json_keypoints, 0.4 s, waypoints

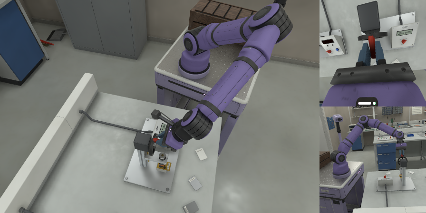R 844 39 291, 13 -55 -82, -97 -23 0, 16. Camera 1185 212 1002, -53 -29 -80, -47 88 0
{"arm": {"points": [828.9, 105.6, 390.1, 861.6, 43.5, 291.2, 826.7, 35.3, 291.2]}}

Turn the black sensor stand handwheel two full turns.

{"arm": {"points": [805.8, 100.9, 383.5, 836.8, 38.4, 284.5, 805.0, 31.0, 284.6]}}
